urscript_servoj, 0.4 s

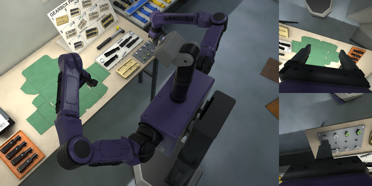R joints 153 84 17 110 -60 -94 56, 429 -440 51, 0 0 -100, 11 99 0, 1. L joints 152 44 54 107 96 111 -167, 427 189 309, 0 0 -100, 0 100 0, 94. Torso joints 686. Base. Camera -108 499 1260, 29 -41 -86, -82 -57 0
servoj([2.6745, 1.4691, 0.2963, 1.9113, -1.0472, -1.6464, 0.9797]) # right
rq_move(253) # right
servoj([2.6477, 0.7602, 0.9379, 1.8636, 1.6798, 1.9331, -2.9069]) # left
rq_move(0) # left
set_torso([0.686])
set_base([0.000, 0.000, 0.0000])

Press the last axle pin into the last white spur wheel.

servoj([2.6575, 1.4622, 0.2928, 1.9092, -1.0606, -1.6183, 0.9687]) # right
rq_move(255) # right
set_base([0.000, 0.000, -0.0005])
